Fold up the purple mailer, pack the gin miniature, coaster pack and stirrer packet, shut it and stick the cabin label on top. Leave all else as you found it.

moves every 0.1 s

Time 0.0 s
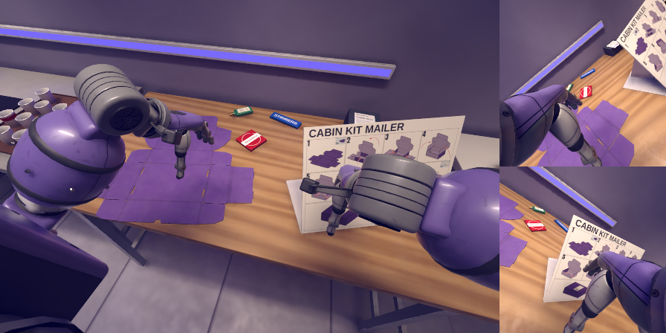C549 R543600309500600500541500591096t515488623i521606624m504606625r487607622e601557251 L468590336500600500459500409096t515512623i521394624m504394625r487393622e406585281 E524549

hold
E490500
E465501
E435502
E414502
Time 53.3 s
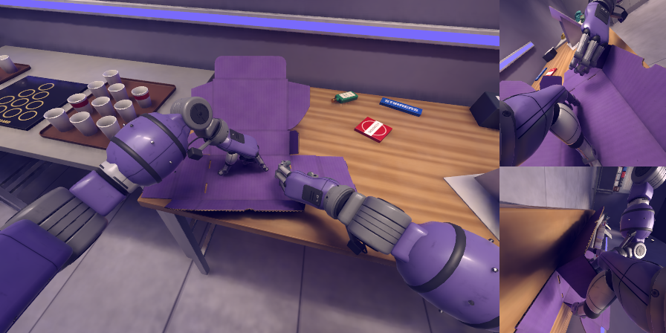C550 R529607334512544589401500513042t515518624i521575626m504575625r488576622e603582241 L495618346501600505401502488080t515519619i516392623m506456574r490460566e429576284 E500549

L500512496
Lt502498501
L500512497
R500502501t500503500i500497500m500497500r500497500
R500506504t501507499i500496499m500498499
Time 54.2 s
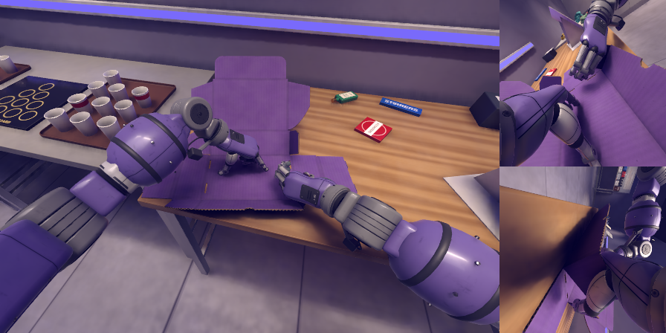C550 R529611337512544589401500513033t515524624i521571625m504572625r488573622e602583242 L495618347501600505401502489079t515519619i515392623m506456574r490460566e429576285 E500549

R501499515500500500500t500496501
R501498518t500497501
R501498518
R501500518
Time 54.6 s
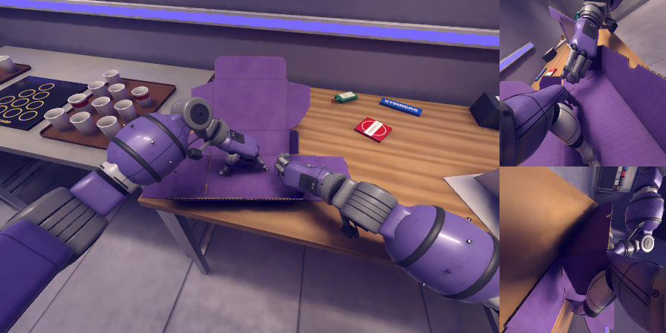C550 R529609343512545589401500513038t515520624i521573625m504572625r488573622e601582247 L495618347501600505401502489079t515519619i515392623m506456574r490460566e429576285 E500549

R501501519
R501502519t500501500
R501503518
R501502512
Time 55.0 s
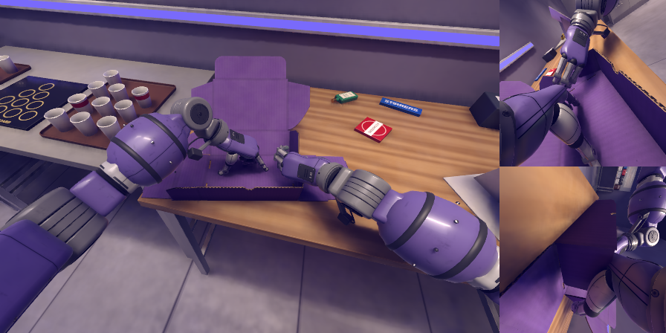C550 R529609350512545589401500513037t515520625i521573625m504572625r488573622e599581252 L495618346501600505401502489079t515519619i515392623m506456574r490460566e429576285 E500549

R500502505
Rt500501500
Li503497499
hold
R501501502501500500500i500498500m500498500r500497500
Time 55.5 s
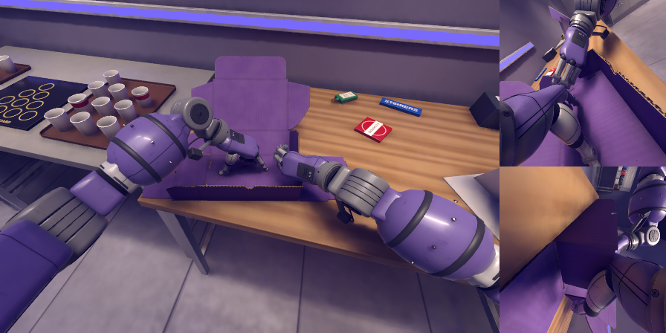C550 R529609350512544589401500513036t515521625i521573625m504572625r488573622e599581253 L495618346501600505401502489080t515519619i515392623m506456574r490460566e429576285 E500549

R501500505503500500500i500496500m500496500r500495500
R502499508505500499500
R502498510506499499500i500496500m500496500r500495500
R502497510507499499500i500496500m500496500r500495500 Li503498499
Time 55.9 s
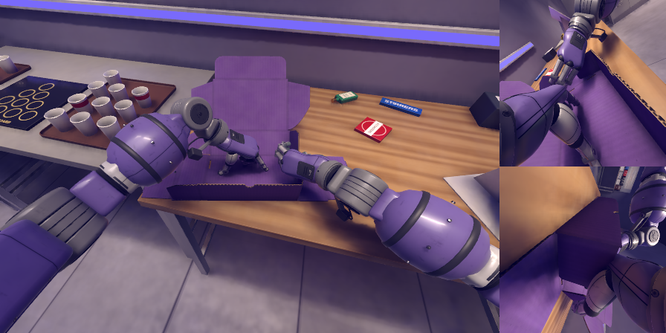C550 R529608353512539592401500512032t515521625i521568625m504568625r488567622e598582253 L495618346501600505401502488080t515519619i515392623m506456574r490460566e429576285 E500549

R502497510507499500500m500496501r500495500
R502497510507499500500i500496500m500496500r500495500 Li504499499
R502497510507499499500i500496500m500495500r500495500
R502497510506500499500i500496500m500495500r500495500
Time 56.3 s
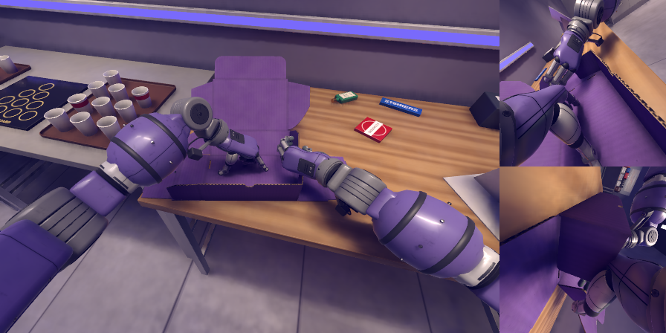C550 R530606356511530595401500511026t515521625i521563625m504562625r488561622e597583253 L495618346501600505401502488079t515519619i515393623m506456574r490460566e429576285 E500549

R501499507504500500500i500496500m500495500r500495500
Ri500496500m500495500r500495500
R500501501i500496500m500495500r500495500
Ri500496500m500495500r500495500 Li503498499
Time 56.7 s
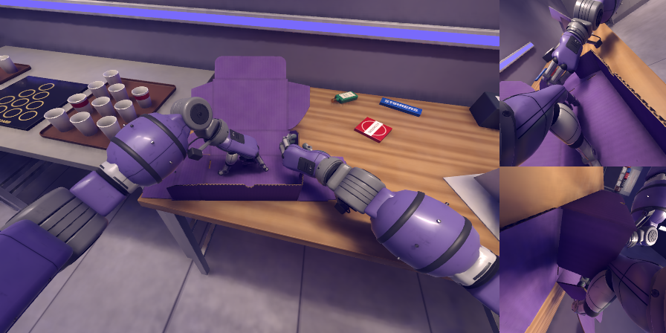C550 R530605358511528595401500512021t515521625i521558625m504556625r488555622e596584253 L495618347501600505401502488079t515519619i515393623m506456574r490460566e429576285 E500549

Ri500496500m500495500r500495500
Ri500496500m500495500
Ri500495500
Ri500495500
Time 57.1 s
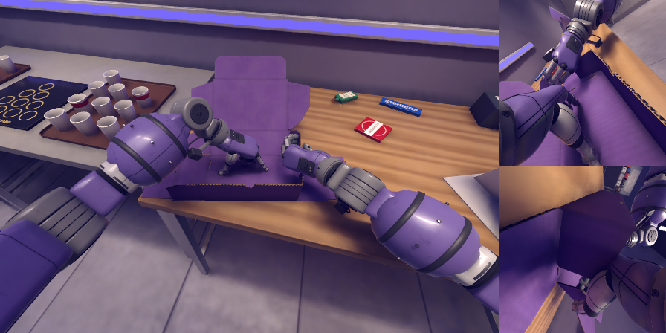C550 R530605357511528595401500512016t515521625i521553625m504551626r488551622e596584253 L495618346501600505401502488079t515519619i515393623m506456574r490460566e429576285 E500549

Rt500511499i500497499m500498499r500497500
Rt502524494i499491495m500495497
R499503498499499500500t503535488i499486492m500492495
R498504494497499500500t503531486i499486492m500492495
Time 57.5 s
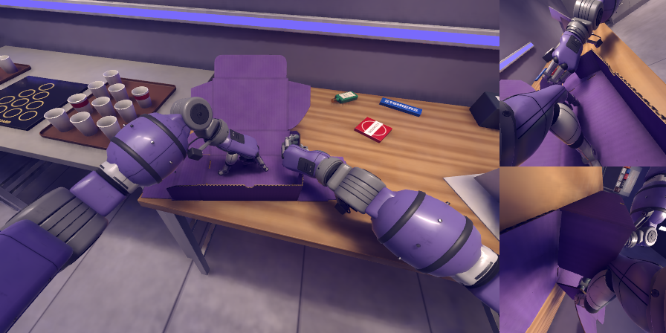C550 R530605357510529595401500511000t516535622i520549623m504548624r488548622e596584253 L495618346501600505401502488079t515519619i515393623m506456574r490460566e429576285 E500549

R498506491496499500500t503528487i499484492m501490495r500499500
R498507490495499500500i498483492m502489495r501495497
R498508490494499501500t503528487
R497509491494499501500r501496498 Li503497499
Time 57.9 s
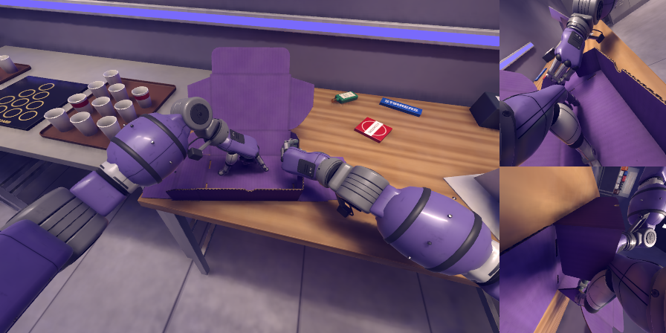C550 R529607353509537592400500509000t515534623i521546623m503547624r488546620e599580254 L495618346502600505401502489079t515519619i515393623m506456574r490460566e429576285 E500549

R498511491493499501500t504530486r500499499
R497512491491498501500
R498513492489498501500i498487493r500499500 Li503498499
R497514493489498501500
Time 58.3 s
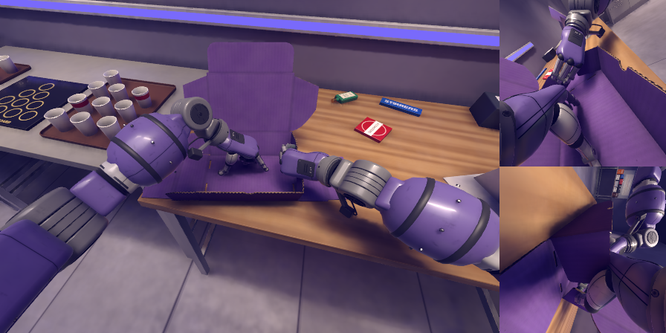C550 R527609350506550587400501506000t514534623i521546623m503546623r488547621e602575258 L495618347501600505401502488080t515519619i515392623m506456574r490460566e429576285 E500549

R497515495489499501500
R498516498488499501500
R499517500489498501500
R499517502492498501500
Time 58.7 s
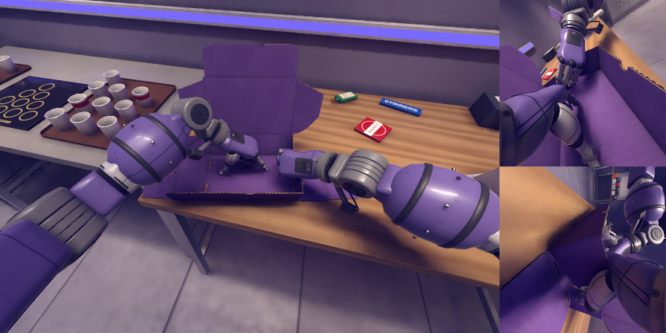C549 R525612349503563578400500503000t514535622i520547624m503546623r488547621e602570263 L495618347501600505401502488079t515518619i515392623m506456574r490460566e429577285 E500549

R500518504494498501500i499485492m502492496r501496498
R501519505495498500500
R502520506494499500500 Li504498499
R503520506494499500500
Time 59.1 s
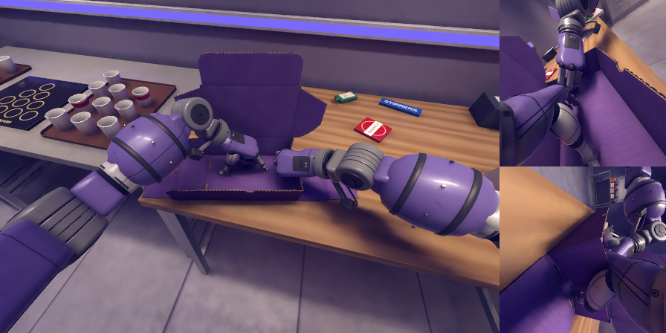C549 R524615349501570572400500501000t516537622i520549624m505547624r488545620e602566267 L495618347501600505401502488079t514518619i515392623m506456574r490460566e429577285 E500549

R504518506
R504517505499500500500
hold
hold
R504517506 L502499498t502492504i502503501
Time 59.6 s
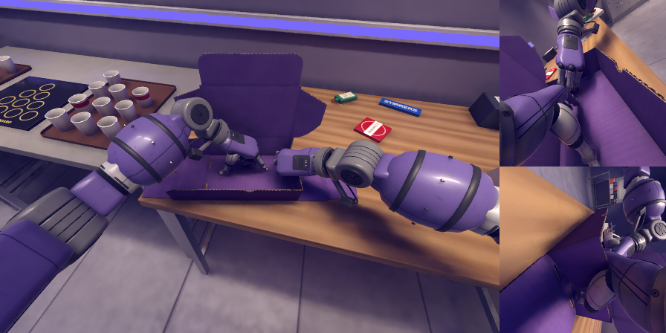C549 R524615349500570571400500501000t515537622i520549624m505547624r488545620e601565269 L495618347501600505401502488079t514518619i515392623m506456574r490460566e429577285 E500549

L502485498t501485505i501509502
L498474499501500500500t500482504i500513502
L489468498504499498500t499485502i499511500
R504517503 L475467494509498495500i499507499
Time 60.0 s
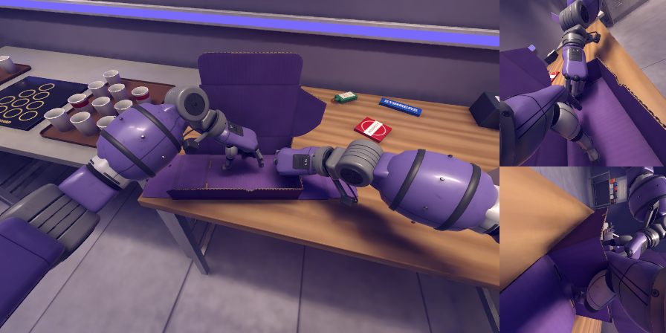C549 R524615350500570571400500500000t515537622i520549624m505547624r488545620e601565269 L493609345501600507401502488054t515501625i515407626m506456574r490460566e425575285 E500549

L465468490512497493500t500496499i500509491
L467475481510493491500t500500497i500512483
L477482472506488491500t500496494i501511484
L490490461503482491500t501490486i500502492
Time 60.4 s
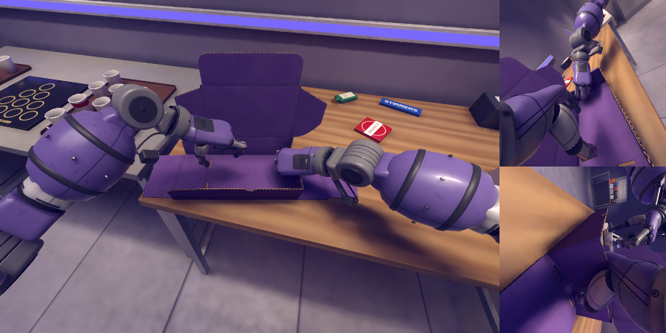C549 R524615350500570571400500500000t515537622i520549624m505547624r488545620e601565269 L482598338511597522403515479041t515495623i516421611m506456574r490460566e408577272 E500549

L499496453500479491500t501489484i501501497
L504501451498483492500t501485495i501509496m500500499r500500499
L504504456498489494500t499504503i500501498m501500500r500500499
L504511466499494497500t500501497m500500501r501500500
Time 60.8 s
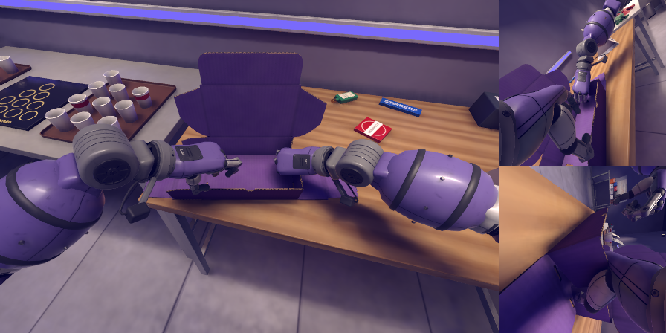C549 R524615350500571571400500500000t515537622i520549624m505547624r488545620e601565269 L482596318515596525413525457025t516481613i517427606m506456574r490460566e398581255 E500549

L504518477m500500501r500500501
L504523492
L504524503
L504519511
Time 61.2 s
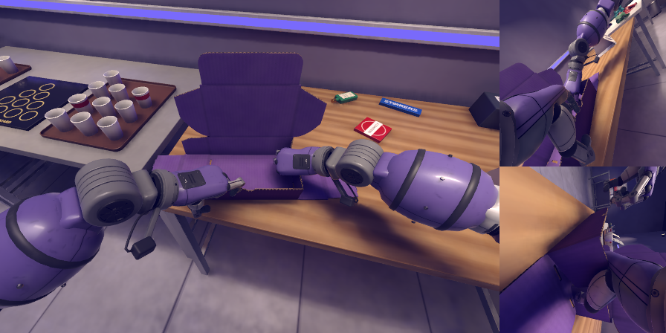C549 R524615350500570571400500500000t515537622i520549624m505547624r488545620e601565269 L483604312516596525414526455030t516484607i516422607m506456575r490460566e398584248 E500549

L505513515
L504508517
R504517503500500500500 L504506517
R503516502505500500500 L503506513i500498502
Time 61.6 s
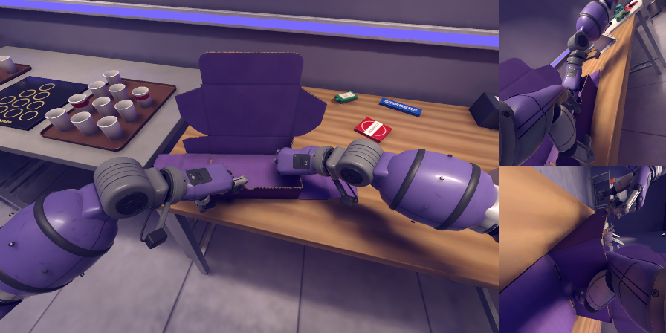C549 R524615350500570571400500500000t515537622i520549624m505547624r488545620e601565269 L485607318516595525414526456029t516484607i516425606m506456575r490460566e401586251 E500549

R503515500509501500500 L503507508
R503514499512501500500 Li499498502
R502514499511500499500 L501505503i499498502
R502515499509500499500 Li499497502
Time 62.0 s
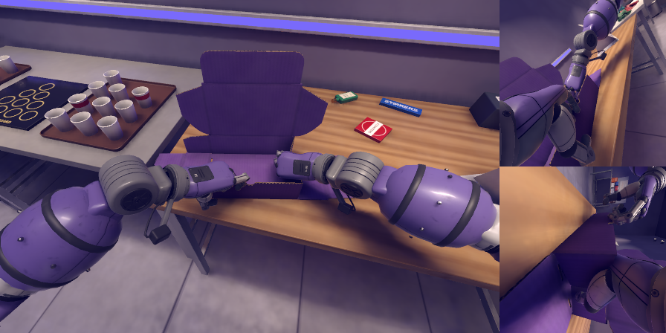C549 R524614350501561579400500501000t516537622i520549625m505547625r488546621e601570264 L486608319517595526414527456030t516484607i516423607m506456575r490460566e402586251 E500549

hold
hold
hold
L487507498499503501500
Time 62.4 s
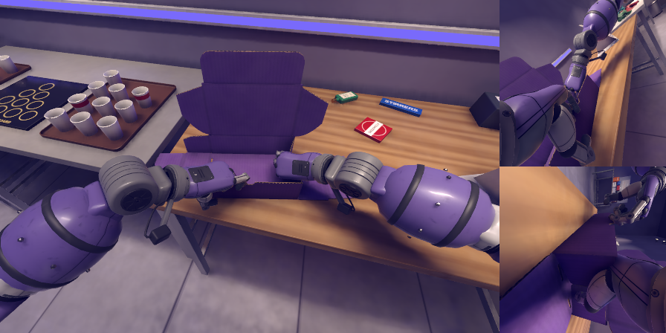C550 R524615350502561579400501501000t516537622i520550625m505547625r488545620e601570264 L486608319517595526414527456031t516484607i516422608m506456575r490460566e402586251 E500549

L473509496499506500500i500499500
R503515499 L456509498499508499500
L448507501500509498500i500502499
L442506504501509497500
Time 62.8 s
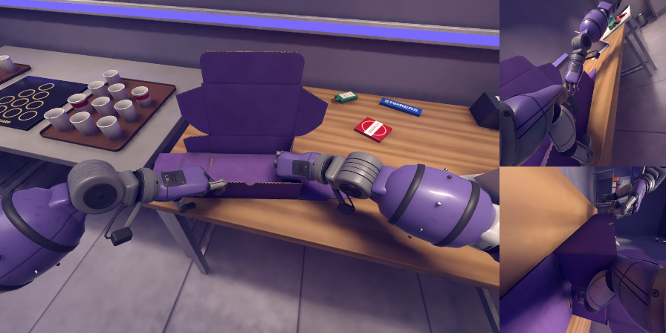C550 R524614350502561579400501501000t516537622i520550625m505547625r488545620e601570264 L471610317522595524411529466031t516484607i516421608m506456575r490460567e389576245 E500549

L442507506500509497500r500500499
L450505509500508497500
L460504512500507498500
L477502519500504498500
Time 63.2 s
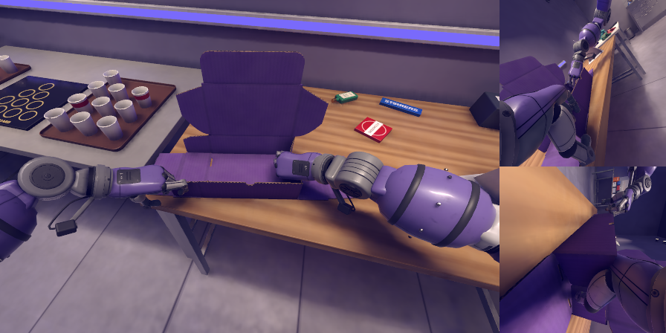C550 R524614349502561579400501501000t516537622i520550625m505547625r488545620e601570264 L450612320528593523409533476030t516484607i516422608m506456575r490460566e384569241 E500549

L493500526500502499500
L505499529500502500500m500500499
L510499529500503501500
R502515498507499501500 L516499526500505501500
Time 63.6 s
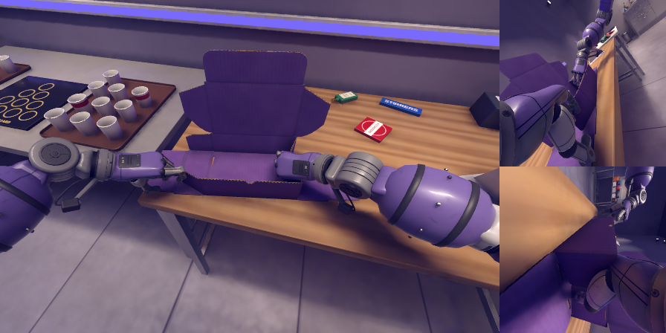C550 R524615350502561579400501502000t516537622i520550625m505547625r488545620e601570264 L450612331530593522408534480030t516484607i516423608m506456574r490460566e390574250 E500549

L520499523500507501500
L525499519500510500500
L527500515500511500500
L528500508500511501500i500499499
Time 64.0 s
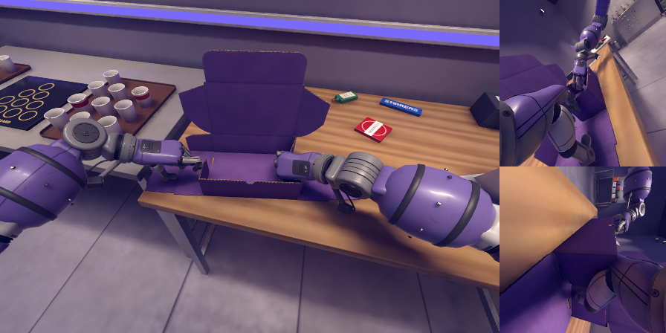C550 R524615350502561579400501501000t516537622i520550625m505547625r488545620e601570264 L460611338533593518406534493030t516484607i516423608m506456574r490460566e399576262 E500549

L528500502500510501500
L528501496500507500500
L527501491499505500500i500499500
L523502486498502500500
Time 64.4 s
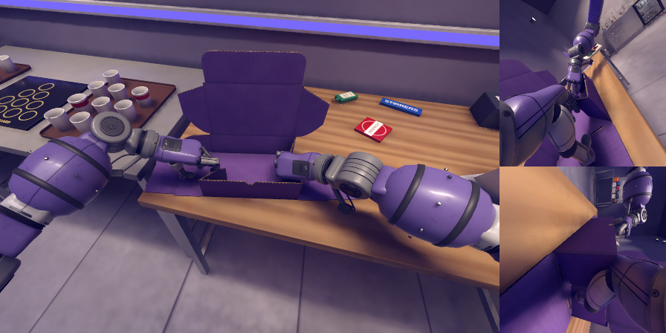C550 R524615349501561579400501501000t516537622i520550625m505547625r488545620e601570264 L471611337534593514406534503030t516484607i516422607m506456574r490460566e405578267 E500549

R503515499 L519502484497501500500
L514502482496500500500i500499501
L507501485495500500500
L491501503498497500500
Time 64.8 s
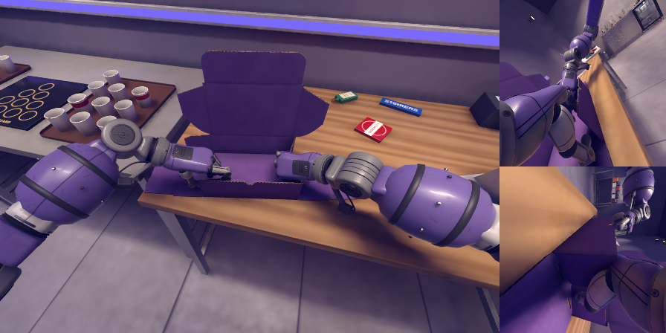C550 R524615349501561579400501501000t516537622i520550625m505547625r488545620e601570264 L476612330534594509406534502031t516484607i516422608m506456574r490460566e404580265 E500549

L474499524503495500500
L462498531505490501500e490490500
L459498526503486503500i500501500
L462497524501482506500
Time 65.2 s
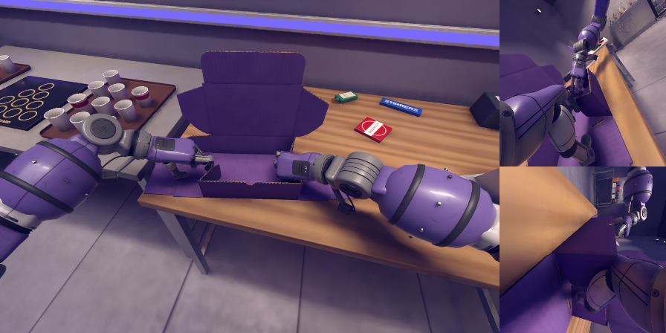C550 R524615349501561579400501501000t516537622i520550625m505547625r488545620e601570264 L463611340531594517406533491031t516484607i516421608m506456574r490460566e401576264 E500549

L469496527499480507500
L476495533498481508500
L480495536498485507500
L488497525499491504500
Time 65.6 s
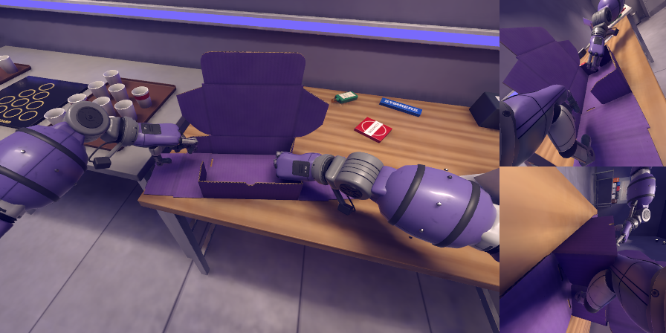C550 R524615349501561579400501501000t516537622i520550625m505547625r488545620e601570264 L451609352517596520409523466030t516484607i516422608m506456574r490460566e400572268 E500549

hold
hold
hold
hold
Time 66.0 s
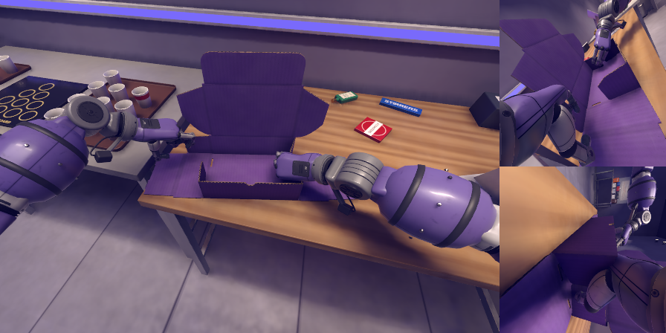C550 R524615349501561579400501501000t516537622i520550625m505547625r488545620e601570264 L450609355515597521409522464030t516484607i516422608m506456574r490460566e400572269 E500549

hold
L501501502
hold
L501501502
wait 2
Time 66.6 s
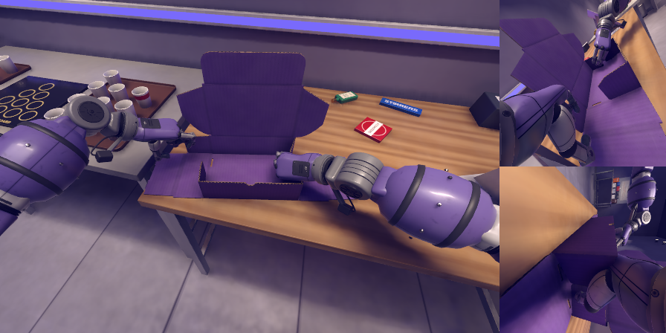C550 R524615349501561579400501501000t516537622i520550625m505547625r488545620e601570264 L450609355515597521409522464030t516484607i516422608m506456574r490460566e400572269 E500549

L484500512501498499500
L470499523501496498500
L476499531501496498500
L495502531501498497500
